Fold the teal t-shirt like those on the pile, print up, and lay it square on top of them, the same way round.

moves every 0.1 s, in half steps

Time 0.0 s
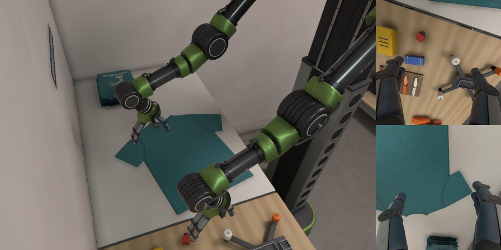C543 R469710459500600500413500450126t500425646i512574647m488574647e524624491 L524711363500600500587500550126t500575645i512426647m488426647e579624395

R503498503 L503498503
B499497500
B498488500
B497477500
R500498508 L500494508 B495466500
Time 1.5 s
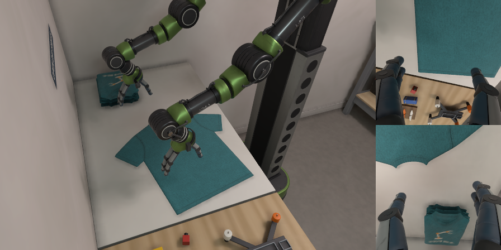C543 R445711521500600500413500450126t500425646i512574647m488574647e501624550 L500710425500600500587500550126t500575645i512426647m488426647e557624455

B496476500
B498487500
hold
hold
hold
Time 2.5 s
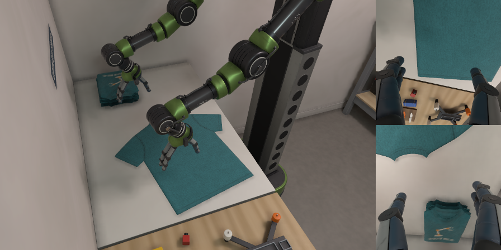C543 R444711524500600500414500449126t500426646i512573647m488573647e499624557 L499710429500600499586500550126t500574646i512427647m488427647e554624461

R508498490498494502500t500502500i500499500m500499500 L506498491t500498501i500502501m500502501
Rt500504501i500497501m500497501 Lt500501499i500499499m500499499
Rt500497499i500503499m500503499 L504498499t500503498i500498499m500498499
Rt500497499i500502499m500502499
hold
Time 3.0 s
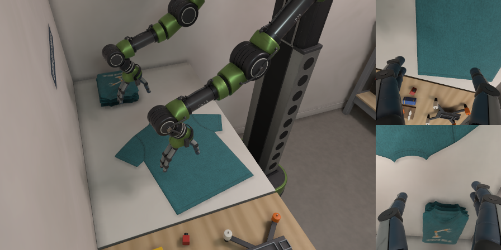C543 R444711523500600499415499447126t500427646i512572647m488572647e500625556 L499711428500600498585501552126t500574645i512427647m488427647e555625461

hold
hold
hold
R495496493494500507500 L493498494494498507500
R489496485491496512500i500499500m500499500 L487496487491496512500t500499500
R493498478491492514500t500504501i500496501m500496501 L489498483489492514500t500495502i500503501m500503501
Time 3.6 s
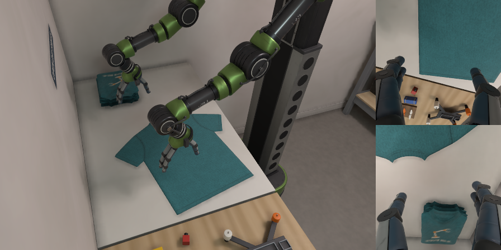C543 R444711522498600498415497447126t500426646i512573647m488573647e501626557 L498711427498600497585503553126t500574645i512427647m488427647e556626461

R504500474492486510500t500502500i500498500m500498500 L498500481490488510500t500498500i500503500m500503500
R517500469490482506500t500504501i500497501m500497501 L509502479488484508500t500495502i500504501m500504501
R526504465491476504500t500501499i500498499m500498499 L516504475487478505500t500499499i500501499m500501499
R534504456488470506500t500503501i500497501m500497501 L521506470485472505500t500496501i500502501m500502501
R540504451488464506500t500511503i500491502m500491502 L524504466482466506500t500488502i500509502m500509502
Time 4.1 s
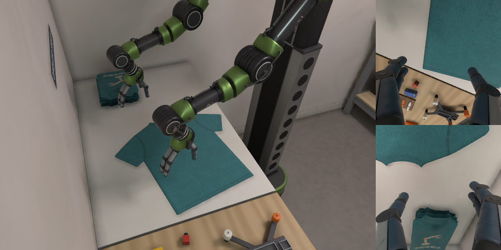C543 R445711515493599490423488437120t500431646i512568647m488568647e506629556 L499711422493599487577514562120t500569646i512431647m488431647e560629462

R547504445487458505500t500502500i500499500m500499500 L531506464480462506500t500498500i500502500m500502500
R553502444486454507500t500507501i500494501m500494501 L533504462480458508500t500494501i500505501m500505501
R557502445486452507500t500496497i500502498m500502498 L537502463480456508500t500504498i500497498m500497498
R561502446486452507500t500499498i500499499m500499499 L539500464480456508500t500501498i500500498m500500498
R565500449487452505500t500500498i500499498m500499498 L542498466482454508500t500501498i500500498m500500498
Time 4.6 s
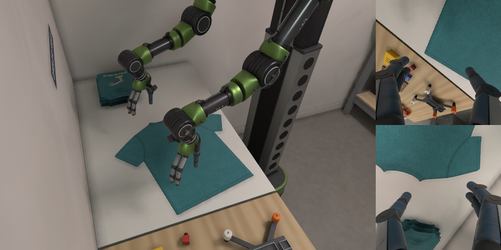C543 R455712504493597478447478418111t500435646i512563647m488563647e515635556 L505712414494596472556526578112t500564647i512435647m488435647e568635464

R568498452487450505500t500503499i500497499m500497499 L544498469482454508500t500498499i500503499m500503499
R569496456488450506500t500504500i500496500m500496500 L545496471484454509500t500496500i500504500m500504500
R570496460488450506500t500507501i500495501m500495501 L546494476484454507500t500496500i500505500m500505500
R571494465491450504500t500518502i500486502m500486502 L550492478486454507500t500496500i500505500m500505500
R574494470491450504500t500504500i500496500m500496500 L551490481486452507500t500496500i500505500m500505500
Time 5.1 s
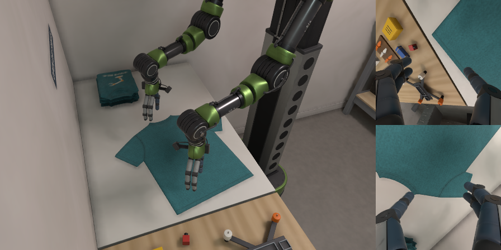C543 R469712494499595469478470407093t500445647i512555648m488555648e525640557 L514712407500592460528538588101t500559646i512441647m488441647e576640467

R576492472491450504500i500502499m500502499 L553490485488452510500t500496500i500505500m500505500
R577490476490450506500t500503499i500498499m500498499 L554490487488452510500t500495501i500504501m500504501
R576490480492450506500t500501499i500498499m500498499 L553488491488452510500t500483501i500513501m500513501
R577488484493450505500t500505500i500495500m500495500 L555486494490452508500t500496500i500505500m500505500
R576488488495450505500t500516499i500487500m500487500 L554486498490452508500t500498499i500503499m500503499
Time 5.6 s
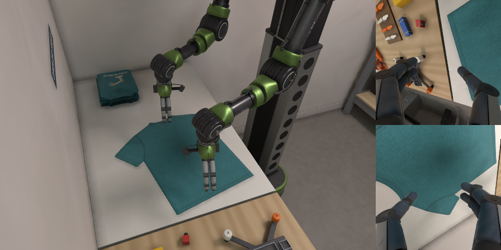C543 R483710489506594465509465407085t500449646i512551647m488551647e535644561 L523710404508589455498545589079t500548647i512451647m488451647e585645471

R576486492495450505500t500501500i500499500m500499500 L555486500492452508500t500498499i500503500m500503500
R576486499495450505500t500507500i500493500m500493500 L554484504492452510500t500498500i500502500m500502500
R576484501494450507500t500498500i500499500m500499500 L556484506493452511500t500494500i500506500m500506500
R575482504496450507500 L555482510493452511500t500498500i500503500m500503500
R574482508498450508500t500501500i500498500m500498500 L555480512495452511500t500494500i500505500m500505500
